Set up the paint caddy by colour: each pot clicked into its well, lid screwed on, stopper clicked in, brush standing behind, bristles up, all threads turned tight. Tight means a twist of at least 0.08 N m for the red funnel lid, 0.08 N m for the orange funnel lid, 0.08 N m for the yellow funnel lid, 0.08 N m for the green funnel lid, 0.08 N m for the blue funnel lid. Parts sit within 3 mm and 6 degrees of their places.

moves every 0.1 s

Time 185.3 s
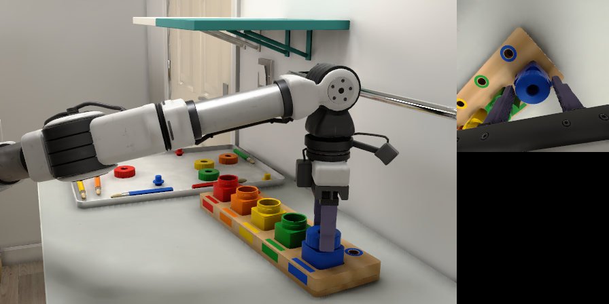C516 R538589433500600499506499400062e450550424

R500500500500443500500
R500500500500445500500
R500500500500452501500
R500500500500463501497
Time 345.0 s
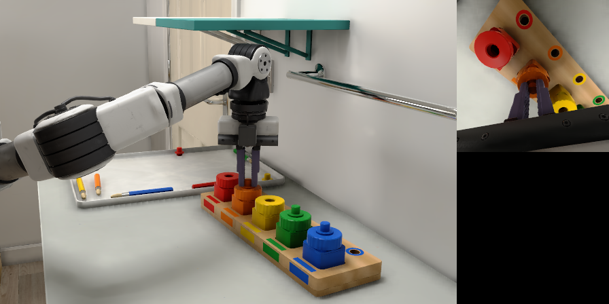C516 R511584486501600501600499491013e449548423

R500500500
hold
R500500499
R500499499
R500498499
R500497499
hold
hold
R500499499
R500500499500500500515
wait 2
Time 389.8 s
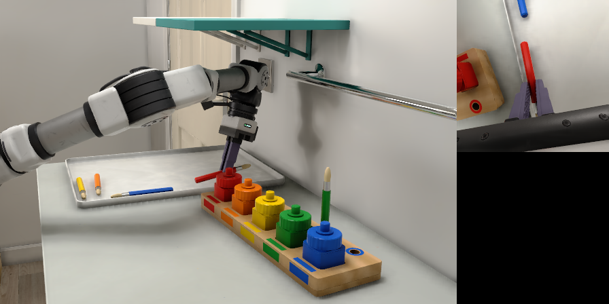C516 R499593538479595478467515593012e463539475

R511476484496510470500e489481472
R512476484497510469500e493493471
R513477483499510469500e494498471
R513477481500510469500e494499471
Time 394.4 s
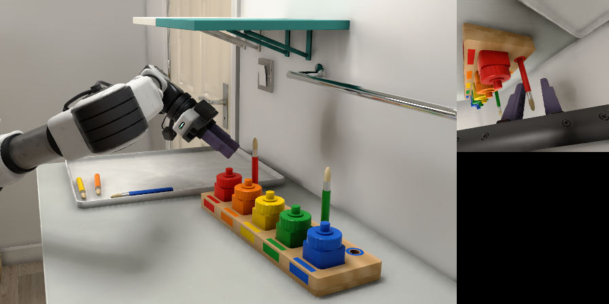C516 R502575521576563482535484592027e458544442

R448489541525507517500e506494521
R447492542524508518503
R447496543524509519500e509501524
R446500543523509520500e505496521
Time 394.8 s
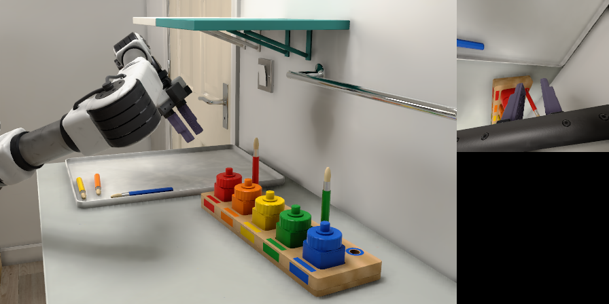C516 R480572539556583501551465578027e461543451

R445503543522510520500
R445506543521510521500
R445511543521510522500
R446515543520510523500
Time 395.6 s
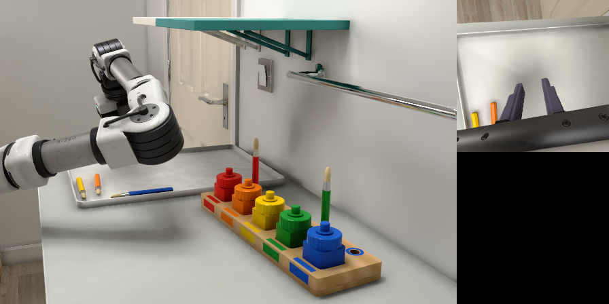C516 R434582573503590543589478539030e469557470

R456527533513508523500
R465527527510506520500
R478522517507504513500
R489515508504502506500
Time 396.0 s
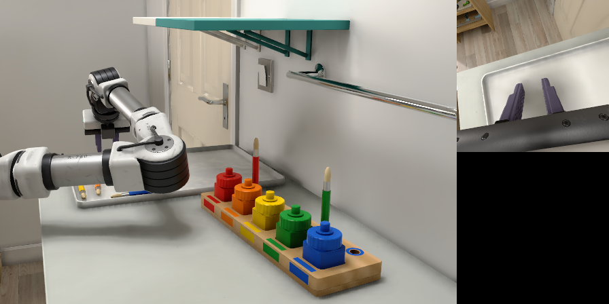C516 R420593584484581556596499528030e471572476

R496508503
hold
hold
R500500500
hold
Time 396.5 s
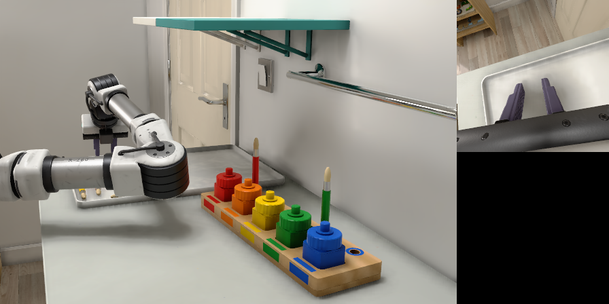C516 R419595585484580558596500528030e471574476

B499496500
B497490500
B495482500
R500499499 B493475499
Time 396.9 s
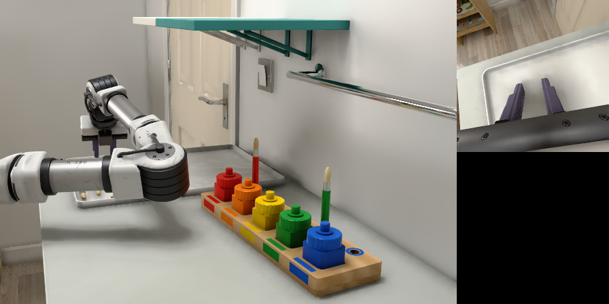C516 R419595580484580558596500528030e472574472

B491469499
B489465499
B489462499
B488460499
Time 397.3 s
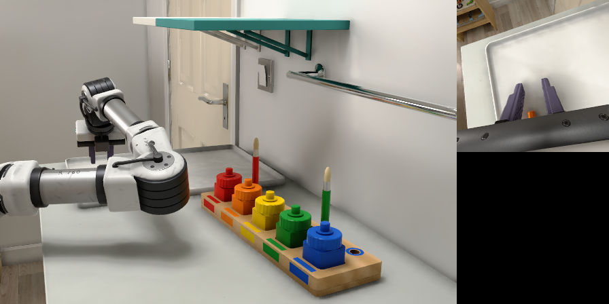C516 R421594564484580558596500527030e473574457

B488459499
B488460499
B490463500
B491467500
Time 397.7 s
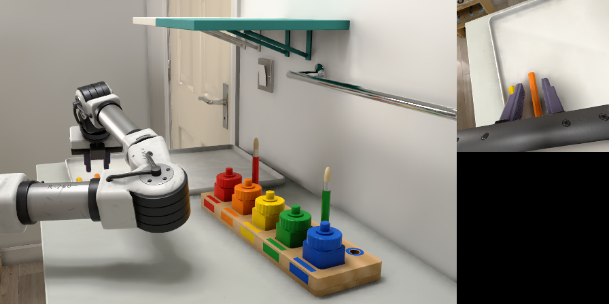C516 R423594546484580558596500527030e475574439

B492472499
B493478499
B495485500
B498492500
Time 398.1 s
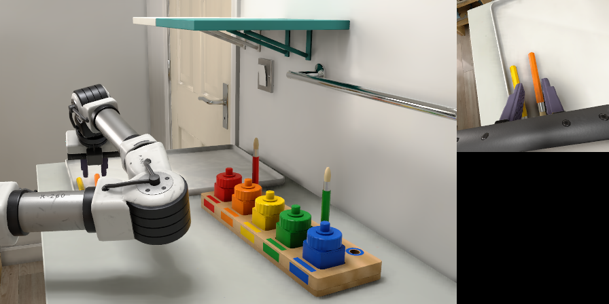C516 R424594537484580558596500527030e475574428

hold
hold
hold
hold
hold
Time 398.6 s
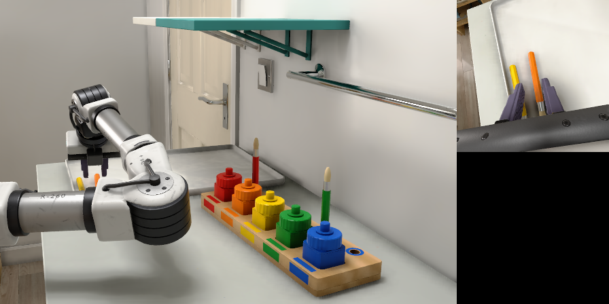C516 R424595537484580558596500527030e476574428

R500499500
R500494500e500494500
R500486500e500486500
R500479500e500479500
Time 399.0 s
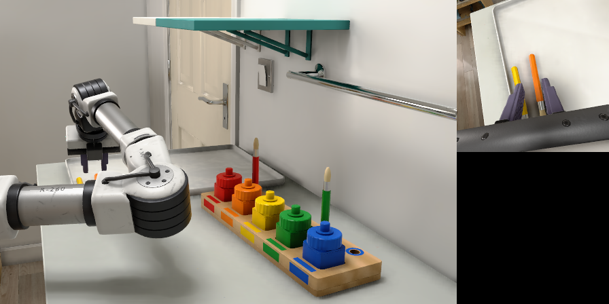C516 R424590537484580558596500527030e476571428

R500475500e500476500
R500475500e500477501
R500478500e500478500
R500485500e500482499
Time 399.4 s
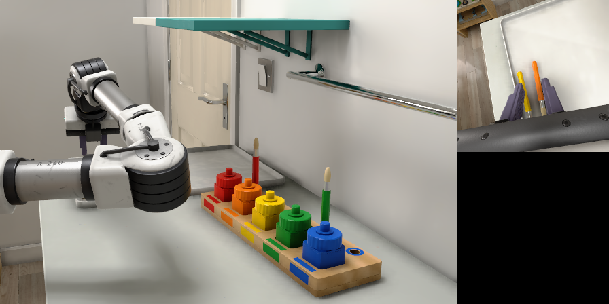C516 R424580537484580558596500527030e476561428

hold
hold
hold
hold
hold
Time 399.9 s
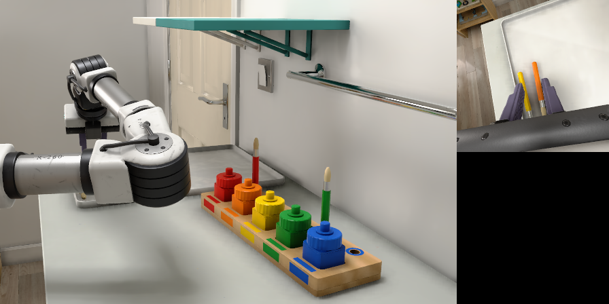C516 R424580537484580558596500527030e476559427

R500507500
R500514500
R501523500
R501527500
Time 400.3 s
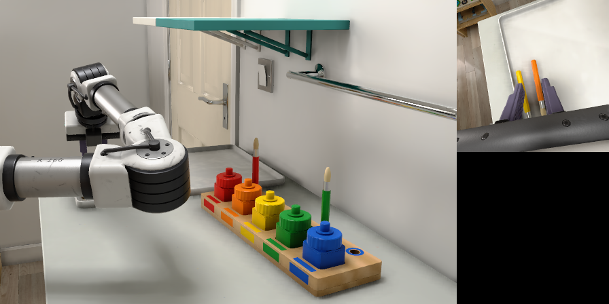C516 R424585537484580558596500527030e476562427

R501523500
R501514499
R500507499
hold
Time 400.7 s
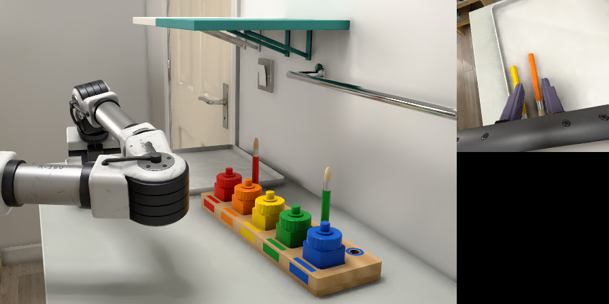C516 R424592537484580558596500527030e476566425

hold
hold
R501503500500500501500
R502508501
R502515501
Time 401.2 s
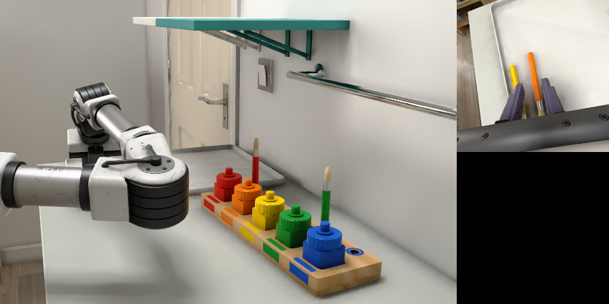C516 R425594537483580558596500527030e476567425

R502519500501501500500
R501516500
R500511500500500500500
hold
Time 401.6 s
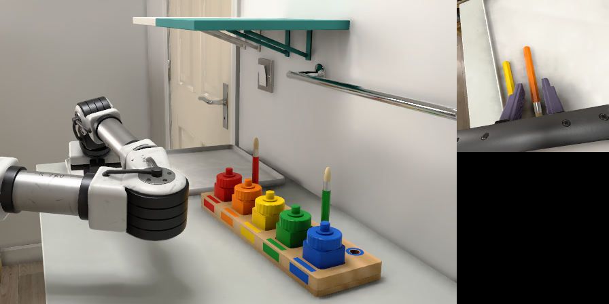C516 R425601537484579558596500526030e475571424

hold
hold
R500500500500500500478
hold
hold
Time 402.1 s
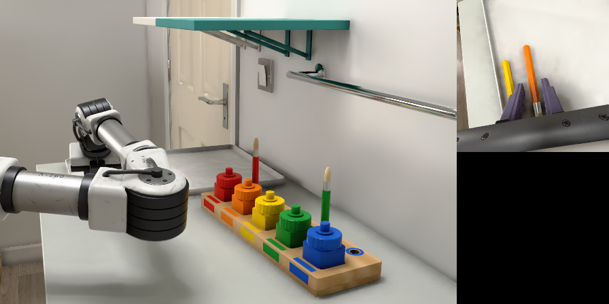C516 R425601538484580558596500527021e475571424

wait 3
R500500500500500500495
hold
hold
R502495497500499498500
R505488494501497496500
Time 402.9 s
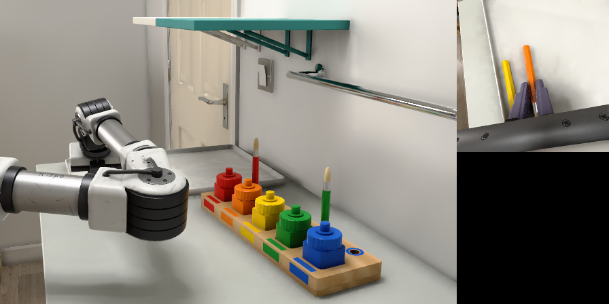C516 R425600537484580558596500527012e475570424

R513480485502493490500
R521474475502488483500
R530471467502483476500
R536471463501480472500
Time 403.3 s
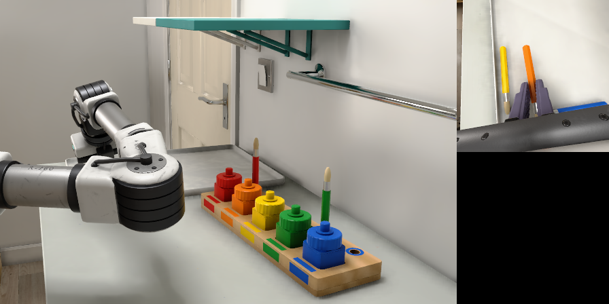C516 R434590528494581559588476542012e474562412

R540472463500479471500e488483456
R543472464498478470500
R547474467497478470500
R549475470496479470500
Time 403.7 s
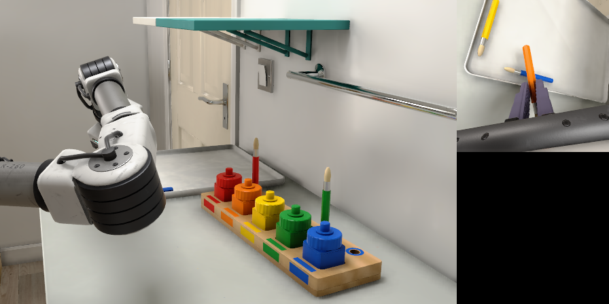C516 R452578512511581558553446565012e469555394

R552476473495479470500
R554478475494479470500
R556480478493479470500
R558481481491480470500
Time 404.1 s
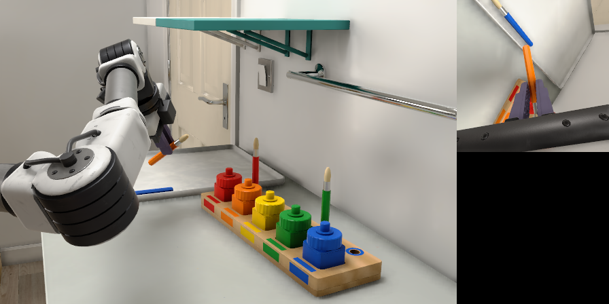C516 R475569501528577557505439579012e462553382

R560483484490481470500
R561484487489481470500
R562486489488481470500
R562488491487482471500
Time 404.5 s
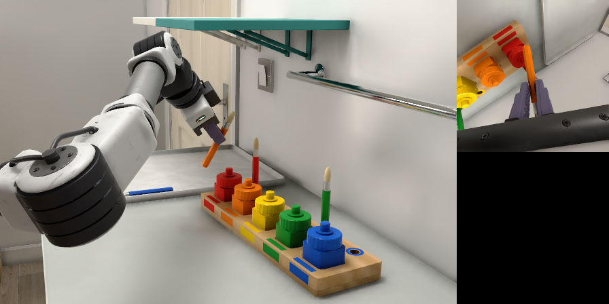C516 R500562495545570556460460582012e460551379

R560491493486484472500
R554496495486486474500
R540506498490489480500
R525517499494493487500
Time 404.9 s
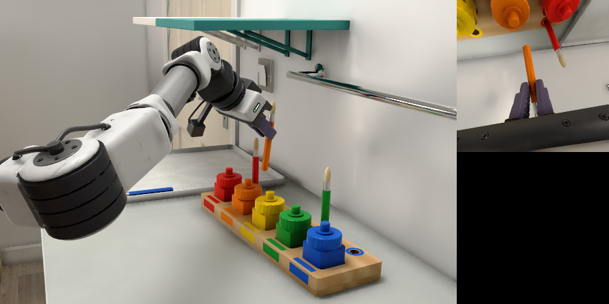C516 R523560493557562554435494576012e461550380

R512526500497497494500
R503529501
R499524501
R499516500e500511499
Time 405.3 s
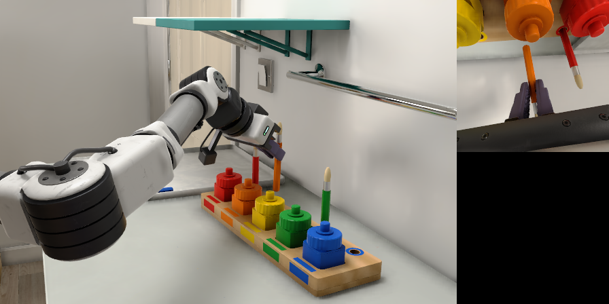C516 R526571493559560553433500574012e461556379

R499507500e500508499
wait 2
R500500500
hold
R500501500
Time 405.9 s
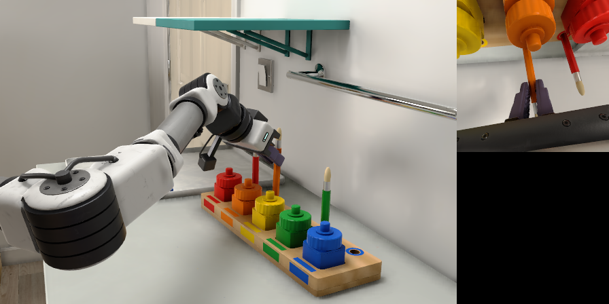C516 R526573493559560553433500574012e461558379

R500503500
R499506500499499499500
R499509499
R499511499
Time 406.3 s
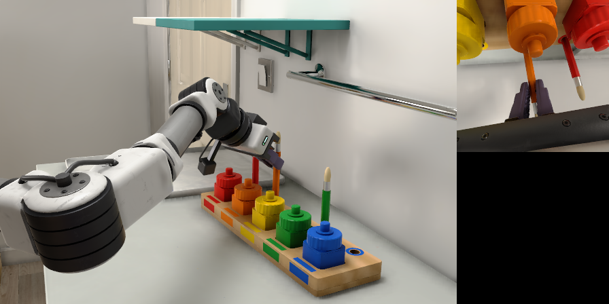C516 R525575493559560553433501574012e460559378

R499513499
R500513500
R500513500
R500511500
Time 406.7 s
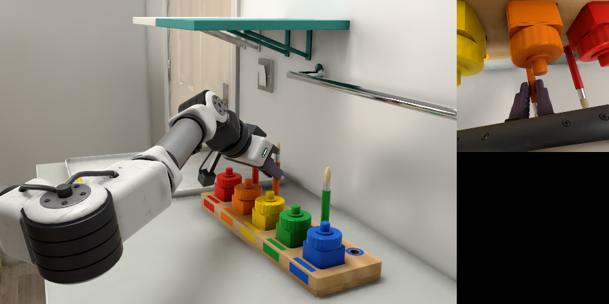C516 R525581493559560553433501574012e460562378

R500508500
R500504500
hold
hold
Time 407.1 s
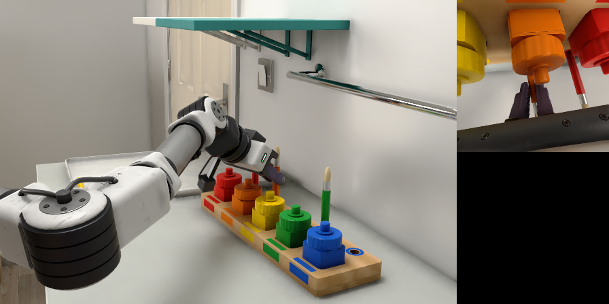C516 R525582493560560554433501574012e460563377

R500504500499500501515
hold
hold
hold
hold
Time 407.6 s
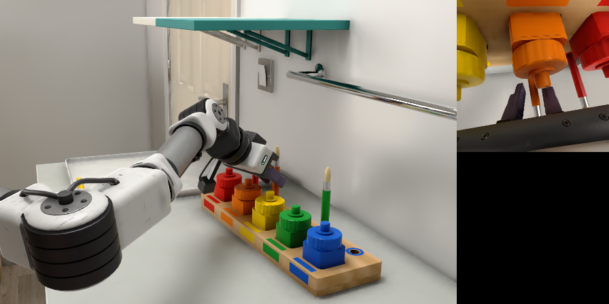C516 R525583493559560553433501574027e460563378

hold
hold
hold
hold
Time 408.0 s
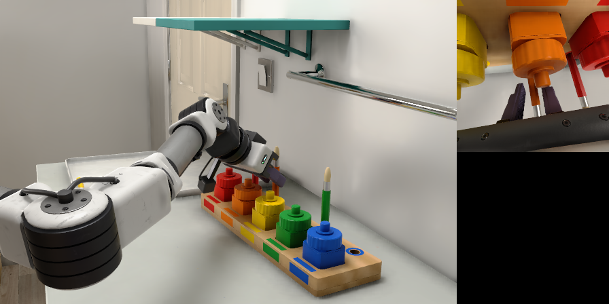C516 R525583493559561553433501574027e460563378

hold
hold
R497495498
R493489496501501501500
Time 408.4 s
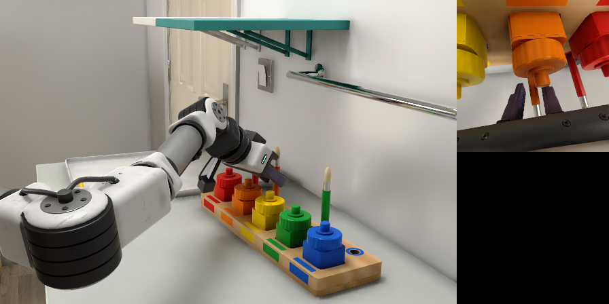C516 R525583493559561553433501574027e460563377

R484483496503503505500
R475480499505505510500
R462481507510510519500
R452486516514516528497
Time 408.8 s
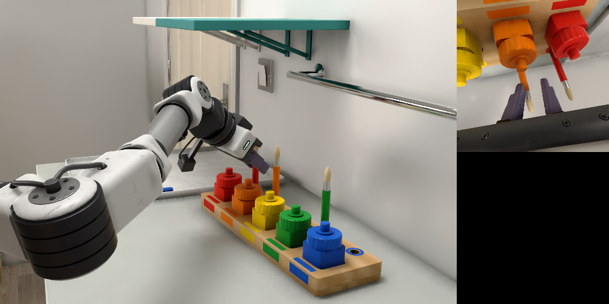C516 R514575492554565554440485579027e459559376

R445492522515519534500
R441495525515521536500e514501523
R440498526513523537500
R440501526511524537500
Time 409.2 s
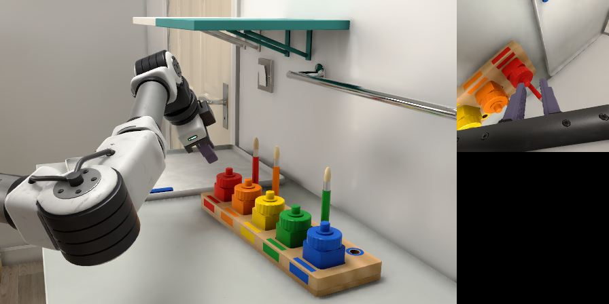C516 R490572502535576556484447583024e464559385

R440504525509525538500
R440507525508525538500
R441510525506526538500
R441512525504526538500
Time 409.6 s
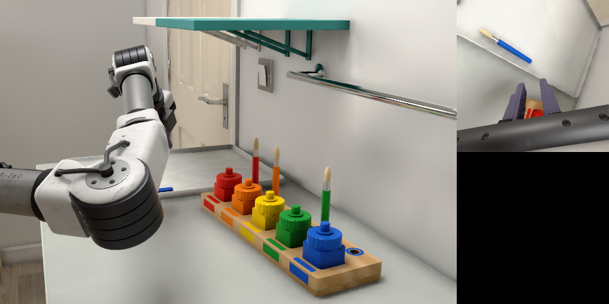C516 R465575513511582557544445571024e469560396

R442514524501526537500
R442516523499525536500
R443518523498523534500e508515530
R445519523497520529500e507515533
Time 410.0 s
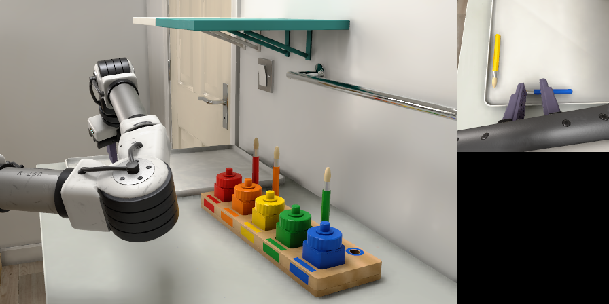C516 R440582523488581557586480547024e473564408

R450521521497514520500
R456521518498508512500
R469517513499504506500
R482511508
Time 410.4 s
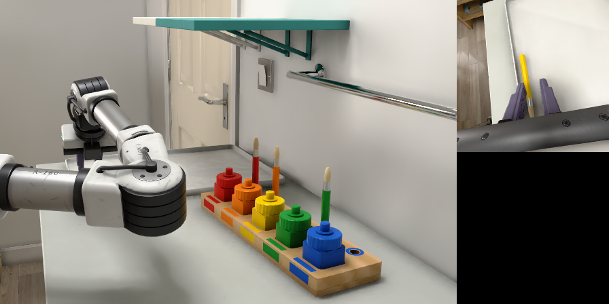C516 R422590530479580556594501534024e475567420

R493506503
R498502500
hold
hold
R499500500500500500495
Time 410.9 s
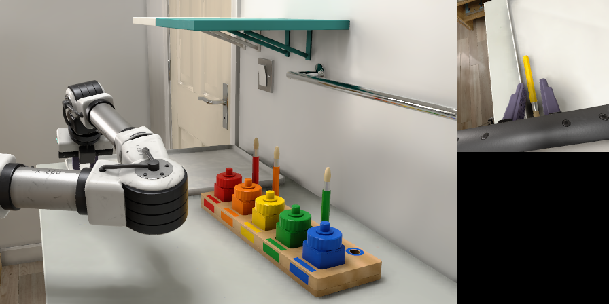C516 R420592531479580556594501534024e475567422

R497501501500500501486
R495503501499499503500
R493504501498499504476
R493505501498500504500
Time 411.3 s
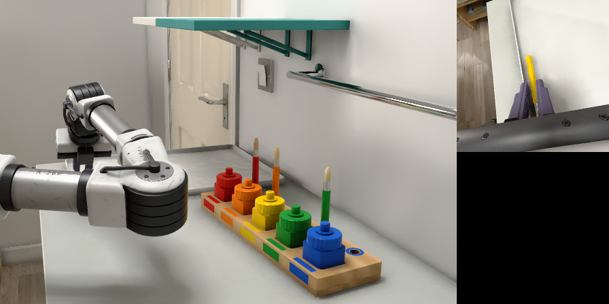C516 R418593531476580555594504535005e475568423

R493506501499500503500
R495509500500500502500
R497512500500500502500
R499511500
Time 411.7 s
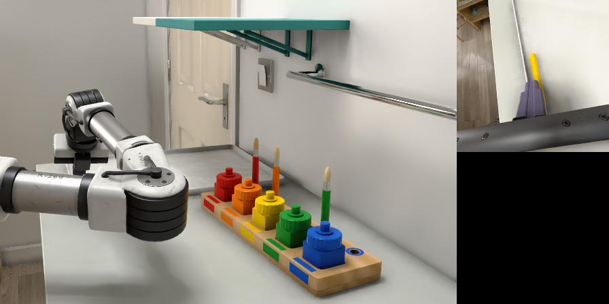C516 R416596532473579554593508535000e475571423

R501507500
R504504501
R508502502
R509501503
